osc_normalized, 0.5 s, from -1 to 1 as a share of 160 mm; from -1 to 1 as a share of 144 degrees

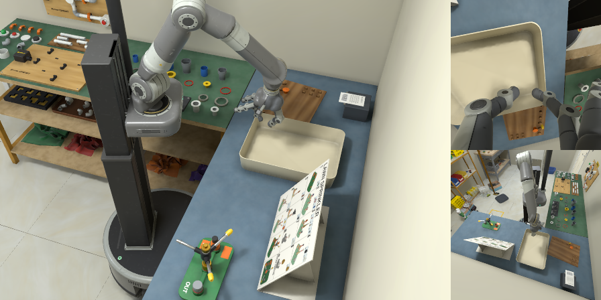R 505 14 192, -5 17 -98, -84 53 13, 24, tips 0 -25 176, 30 123 158, 0 22 178, -30 125 157. Base. Camera 337 -1371 1413, 0 70 -71, 100 -1 0

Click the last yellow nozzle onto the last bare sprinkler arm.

[0.174, 0.816, -0.102, 0.057, -0.051, 0.027, 0.68, 0.000, 0.000, 0.000, 0.000, 0.000, 0.000, 0.000, 0.000, 0.000, 0.000, 0.000, 0.000, 0.000, 0.000, 0.000]
